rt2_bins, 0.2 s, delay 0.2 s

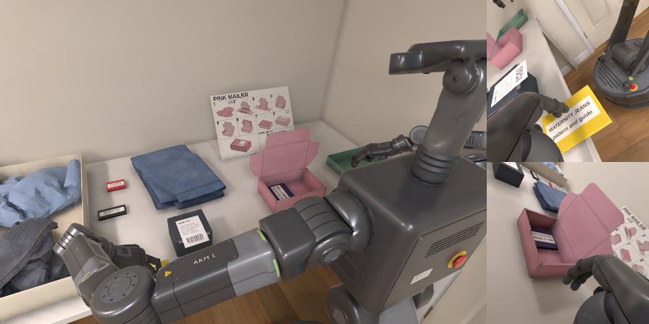R 362 -306 155, 12 13 -98, 66 73 18, 60, tips 15 9 124, 24 85 125, 7 84 125, -10 40 66, -21 39 60. L 297 545 35, 0 0 -100, -2 100 0, 96, tips 15 12 123, 23 -104 125, 7 -106 125, -10 -40 66, -21 -39 60. Base. Camera -253 503 791, 74 -36 -57, -41 -91 5

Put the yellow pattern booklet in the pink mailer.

0 128 128 128 128 128 128 95 128 128 128 128 128 128 128 128 128 128 128 128 128 128 128 123 119 127 128 128 128 0 128 128 128 128 128 128 128 128 128 128 128 128 128 128 128 128 128 128
